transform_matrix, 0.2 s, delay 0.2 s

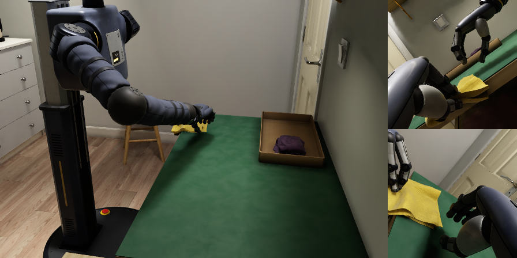R 422 34 843, 10 49 -86, 17 85 50, 30, tips 15 24 124, 21 69 125, 4 69 125, -13 70 121, -27 72 109. L 314 113 814, 73 -17 -66, -64 15 -75, 0, tips 15 -36 126, 20 -50 126, 4 -50 126, -13 -47 122, -28 -49 109. Base. Camera 605 -1211 1360, -15 91 -39, 99 17 1
right matrix: -0.981 0.166 0.105 0.422 0.196 0.847 0.493 0.034 -0.007 0.504 -0.864 0.843; gripper: 0.030; thumb: 0.015 0.024 0.124; index: 0.021 0.069 0.125; middle: 0.004 0.069 0.125; ring: -0.013 0.070 0.121; little: -0.027 0.072 0.109
left matrix: -0.227 -0.640 0.734 0.314 -0.974 0.149 -0.171 0.113 0.000 -0.754 -0.657 0.814; gripper: 0.000; thumb: 0.015 -0.036 0.126; index: 0.020 -0.050 0.126; middle: 0.004 -0.050 0.126; ring: -0.013 -0.047 0.122; little: -0.028 -0.049 0.109
base: 0.000 0.000 0.000

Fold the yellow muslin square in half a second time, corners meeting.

right matrix: -0.981 0.166 0.105 0.421 0.196 0.847 0.493 0.034 -0.007 0.504 -0.863 0.843; little: -0.027 0.073 0.109
left matrix: -0.227 -0.640 0.734 0.308 -0.974 0.149 -0.171 0.112 0.000 -0.754 -0.657 0.824; thumb: 0.017 -0.060 0.117; index: 0.020 -0.038 0.121; middle: 0.005 -0.044 0.123; little: -0.028 -0.050 0.109
